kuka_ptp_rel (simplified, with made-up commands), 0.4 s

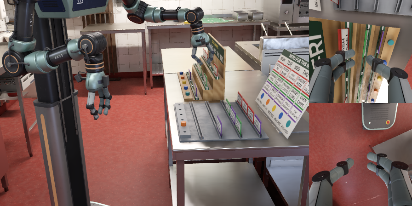R joints -24 2 133 2 -109 -90, 277 -240 169, 0 0 -100, -2 100 0, 26, tips 0 -22 146, 12 21 147, -12 21 147. L joints -6 51 102 42 -81 37, 439 484 189, 19 11 -98, -87 -44 -22, 21, tips 0 20 145, 12 -19 147, -12 -19 147. Torso joints 945. Base. Camera 896 -1142 594, -39 85 -35, 91 40 -4

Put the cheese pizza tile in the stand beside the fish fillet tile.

R: PTP_REL {A1 -0.03, A2 -0.13, A3 0.04, A4 -0.14, A5 0.00, A6 -0.10}
R: GRIP(25.8)
L: PTP_REL {A1 12.36, A2 -21.59, A3 -4.95, A4 -20.81, A5 -7.85, A6 -8.30}
L: GRIP(21.8)
